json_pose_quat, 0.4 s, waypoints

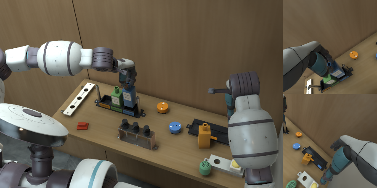R 532 -604 282, 1 0 -100, 100 0 1, 119, tips 21 -14 152, 30 130 154, 6 130 155. L 721 -150 184, 2 -1 -100, -96 30 -2, 10, tips 22 -42 153, 33 -73 154, 9 -72 154. Camera -487 -535 1301, 70 19 -68, 20 -98 -7
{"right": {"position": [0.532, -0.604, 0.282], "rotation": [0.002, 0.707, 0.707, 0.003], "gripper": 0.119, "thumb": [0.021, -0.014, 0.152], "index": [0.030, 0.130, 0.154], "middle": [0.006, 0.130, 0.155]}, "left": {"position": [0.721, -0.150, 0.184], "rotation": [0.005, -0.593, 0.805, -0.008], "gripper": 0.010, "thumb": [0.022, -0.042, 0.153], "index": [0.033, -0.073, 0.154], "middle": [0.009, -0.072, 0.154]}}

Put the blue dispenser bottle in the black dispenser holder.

{"left": {"position": [0.721, -0.150, 0.156], "rotation": [0.005, -0.593, 0.805, -0.009], "gripper": 0.000, "thumb": [0.022, -0.056, 0.149], "index": [0.032, -0.065, 0.152], "middle": [0.008, -0.065, 0.151]}}
